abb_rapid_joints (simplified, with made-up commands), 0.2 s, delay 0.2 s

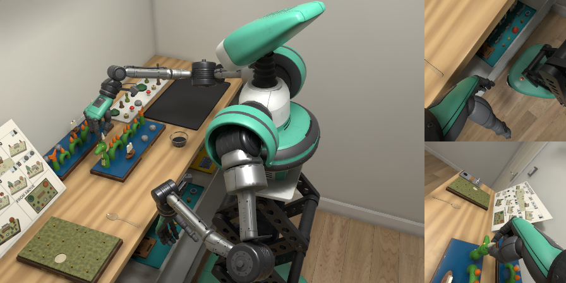R joints 75 9 -60 65 81 -67 -30, 566 98 166, 2 9 -100, 25 96 9, 1, tips 15 34 125, 16 56 126, 7 44 65, -10 43 58, -22 42 53. L joints -34 45 9 140 45 -95 13, 181 268 -28, -61 10 -78, -74 26 61, 96, tips 15 12 123, 21 -106 124, 4 -106 125, -13 -107 122, -28 -104 102. Torso joints 291. Base. Camera -190 1032 1035, 27 -74 -62, -94 -35 1
T_ROB_R: MoveAbsJ [75.4,9.2,-60.0,65.4,81.3,-67.3,-29.7], v10, fine, tool0;
T_ROB_R: g_MoveTo 1.0;
T_ROB_R: Set_thumb [15.1,34.1,124.6];
T_ROB_R: Set_index [16.0,56.0,125.8];
T_ROB_R: Set_middle [6.7,44.2,65.3];
T_ROB_R: Set_ring [-10.3,42.6,57.9];
T_ROB_R: Set_little [-21.9,41.5,52.6];
T_ROB_L: MoveAbsJ [-34.3,44.6,8.7,140.1,44.9,-94.5,12.9], v10, fine, tool0;
T_ROB_L: g_MoveTo 96.0;
T_ROB_L: Set_thumb [15.0,12.0,123.1];
T_ROB_L: Set_index [21.1,-105.7,124.2];
T_ROB_L: Set_middle [4.0,-106.2,125.3];
T_ROB_L: Set_ring [-12.6,-106.9,121.5];
T_ROB_L: Set_little [-28.1,-104.4,102.2];
Set_torso [291.0];
Set_base [0.0,0.0,0.0];

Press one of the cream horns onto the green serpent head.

T_ROB_R: MoveAbsJ [74.9,9.3,-60.0,65.5,81.1,-66.9,-30.0], v30, fine, tool0;
T_ROB_R: g_MoveTo 0.0;
T_ROB_R: Set_thumb [16.0,40.1,123.6];
T_ROB_R: Set_index [16.9,49.6,124.1];
T_ROB_R: Set_middle [6.7,44.2,67.2];
T_ROB_R: Set_ring [-10.3,41.5,59.9];
T_ROB_R: Set_little [-21.4,40.7,54.9];
Set_base [0.0,0.2,0.0];
